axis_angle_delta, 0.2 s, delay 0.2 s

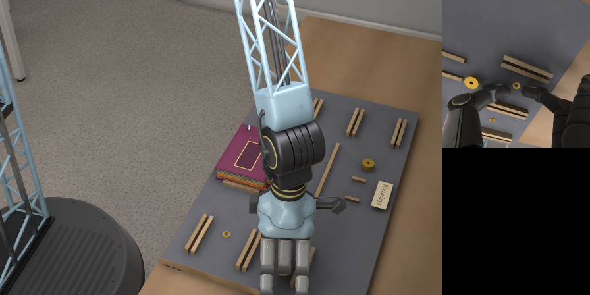R 753 -214 33, 0 -1 -100, 23 -97 1, 18, tips 0 -22 158, 30 125 157, 0 19 160, -30 123 158. Camera 867 -978 1002, -21 71 -67, 96 28 -1

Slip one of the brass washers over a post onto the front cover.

position: 0.0 -0.1 -1.1; rotation: -0.21 -0.97 0.08 0.1; gripper: 1.8; thumb: 0.0 0.0 0.0; index: 0.0 0.0 0.0; middle: 0.0 0.0 0.0; ring: 0.0 0.2 -0.2
